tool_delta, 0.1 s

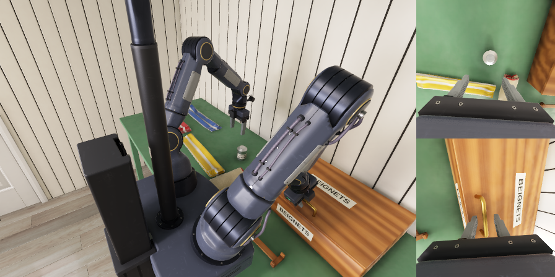R 350 645 573, 42 87 26, 73 -50 46, 37. L 148 598 1007, 0 100 0, 53 0 -85, 75. Base. Camera 794, 0 55 84, 100 1 0

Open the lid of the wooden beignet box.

R500500506500500500500 L500500500500500500500
